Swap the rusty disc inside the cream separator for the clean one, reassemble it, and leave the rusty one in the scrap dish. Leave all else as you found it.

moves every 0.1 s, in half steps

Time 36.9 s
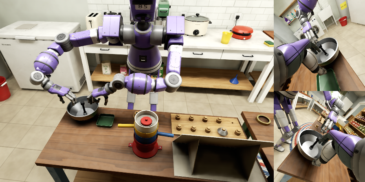C539 R396676447519598499596481481071t515504625i521590626m504590626r487590622e385608512 L442675443481598503598519500071t515496624i524410625m506411625r490459566e549638440

R558432460512532493500 L564424462514466503500
R563442456511534491500 L571436456514466505500
R567454454511534491500 L577446453512466505500e578484495
R575464449511534491500 L585454449512466503500
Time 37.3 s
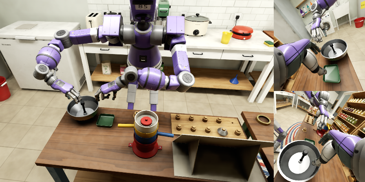C539 R408664439524597503589480459071t515504625i521590626m504590626r487590622e385604514 L455661435477597507595521524071t515496624i524410625m506411625r490459566e565635438

R579474449509534491500 L587462449512466503500
R583478447509536491500 L589466447514466503500
R583480449512534493500 L587464449512466503500
R585482449511534491500 L589464449512466505500
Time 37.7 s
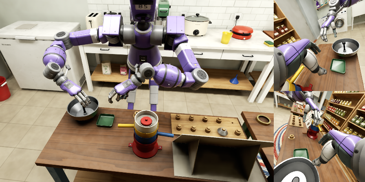C539 R428658426530595504572480433071t515504625i521590626m504590626r487590622e385606510 L477651422471595509582520553071t515496624i524410625m506411625r490459566e583632440

R583482447509534491500e506512464 L587466449512468505500
R585482447511534491500 L589466447514468503500
R583480449512534493500 L587464447514466503500
R585482449512536493500 L589466445512466503500e559466522
